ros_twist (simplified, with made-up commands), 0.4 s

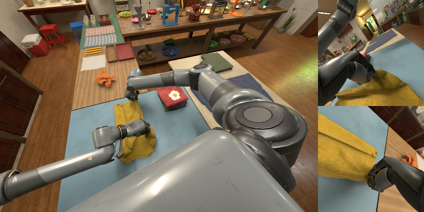R 615 -96 63, -5 -32 -95, 43 85 -31, 0, tips 17 44 121, 24 58 125, 6 57 124, -13 52 121. L 323 -62 127, -5 -32 -94, -19 93 -31, 0, tips 17 -50 119, 24 -55 124, 6 -55 124, -13 -50 121. Base. Camera 113 -32 689, 49 -25 -83, -46 -89 0

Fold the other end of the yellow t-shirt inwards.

right_twist: {linear: {x: 0.001, y: 0.010, z: 0.001}, angular: {x: -0.03, y: 0.00, z: 0.00}}
right_gripper: {position: 0.000}
right_thumb: {thumb_x: -0.001, thumb_y: 0.005, thumb_z: -0.001}
right_index: {index_x: 0.000, index_y: 0.000, index_z: 0.000}
right_middle: {middle_x: 0.000, middle_y: 0.000, middle_z: 0.000}
right_ring: {ring_x: 0.000, ring_y: 0.000, ring_z: 0.000}
left_twist: {linear: {x: 0.001, y: 0.023, z: 0.004}, angular: {x: -0.04, y: -0.03, z: -0.07}}
left_gripper: {position: 0.000}
left_thumb: {thumb_x: 0.000, thumb_y: 0.000, thumb_z: 0.000}
left_index: {index_x: 0.000, index_y: 0.000, index_z: 0.000}
left_middle: {middle_x: 0.000, middle_y: 0.000, middle_z: 0.000}
left_ring: {ring_x: 0.000, ring_y: 0.000, ring_z: 0.000}
cmd_vel: {linear: {x: 0.000, y: 0.000}, angular: {z: 0.000}}
